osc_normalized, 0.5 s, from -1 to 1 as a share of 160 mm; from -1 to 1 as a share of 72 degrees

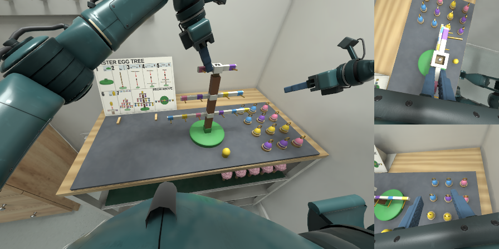R 478 -470 1113, 72 20 -67, 26 -97 0, 56. L 503 -135 1197, 1 -42 -91, -100 -3 0, 9. Base. Camera 110 -12 1340, 71 -10 -70, -14 -99 0

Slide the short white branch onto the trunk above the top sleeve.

[0.000, 0.000, 0.000, 0.000, 0.000, 0.000, -0.03, 0.006, 0.004, -0.078, 0.000, 0.000, -0.015, 1.00, 0.000, 0.000, 0.000]
